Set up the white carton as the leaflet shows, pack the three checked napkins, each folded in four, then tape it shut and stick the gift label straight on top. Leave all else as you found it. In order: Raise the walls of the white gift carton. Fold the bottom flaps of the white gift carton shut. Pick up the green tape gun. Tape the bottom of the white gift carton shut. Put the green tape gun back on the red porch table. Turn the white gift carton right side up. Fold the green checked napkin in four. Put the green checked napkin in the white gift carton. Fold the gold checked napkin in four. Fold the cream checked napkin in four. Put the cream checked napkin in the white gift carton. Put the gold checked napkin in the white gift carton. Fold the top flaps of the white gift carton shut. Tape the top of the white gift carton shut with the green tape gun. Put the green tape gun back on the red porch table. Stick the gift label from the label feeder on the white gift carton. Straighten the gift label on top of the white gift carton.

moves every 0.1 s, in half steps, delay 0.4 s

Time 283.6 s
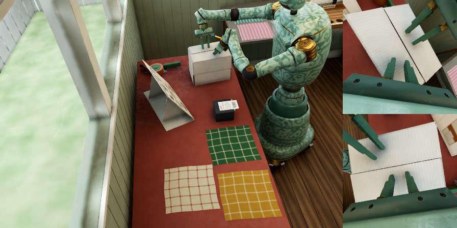C544 R533784703508591460402500481029e587756761 L545782688461580545555481582025e586760597

L507504512500498500512
L510504515
L509504513501500498512
L510502515501500498500
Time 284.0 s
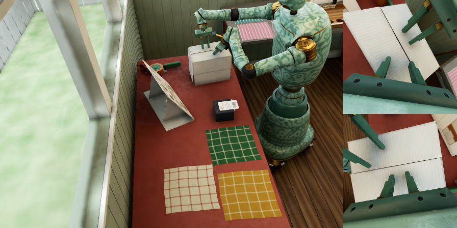C544 R533784703508591460402500481029e587756761 L547781690460581543554482583050e585759599

L508504515501498498513
R500504500 L510502515
L509504513501498498512
L510502515
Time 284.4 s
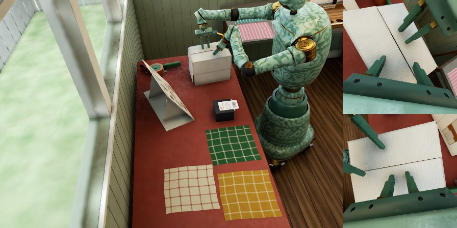C544 R533784703508591460402500481029e587756761 L548781693458580542553484583075e585758602

L509504513501500498500
L507506510498500499500
L504508507495498503500
L502510507493498502500
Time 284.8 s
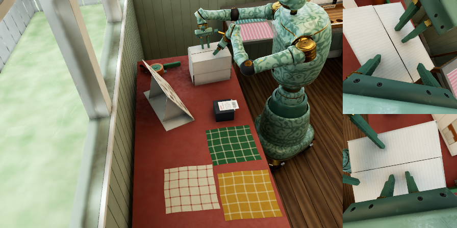C544 R532784703508591460402500481029e587756761 L550781695457581541552485584100e584757605

L503512505493498502500
L501512504495498503500
L501512504495498503500
L501512502493498502500
